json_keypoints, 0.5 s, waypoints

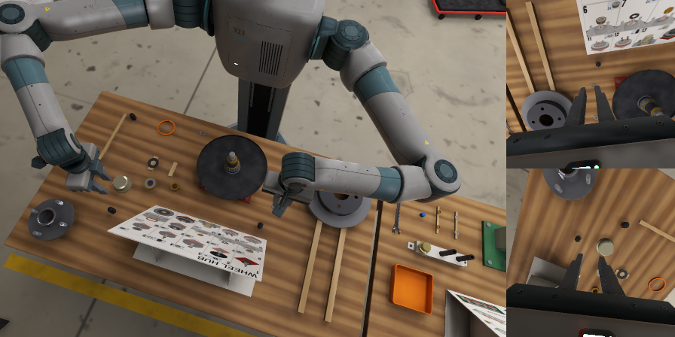R 602 -349 154, 0 0 -100, -96 -29 0, 35. L 504 198 203, 0 0 -100, 0 -100 0, 20. Base. Camera 781 140 1044, -39 -6 -92, -29 96 6
{"right": {"points": [602.2, -349.7, 274.1, 628.3, -341.4, 154.0, 575.3, -357.5, 154.1]}, "left": {"points": [504.5, 197.7, 322.7, 504.5, 178.1, 202.6, 504.4, 217.7, 202.7]}, "base": [0.0, 0.0, 0.000]}

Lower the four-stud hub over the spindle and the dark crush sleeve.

{"right": {"points": [718.3, -530.6, 236.1, 746.3, -530.6, 116.2, 690.9, -531.1, 116.0]}, "left": {"points": [504.6, 197.5, 322.6, 504.6, 177.9, 202.6, 504.5, 217.5, 202.7]}, "base": [0.1, -0.2, 0.000]}
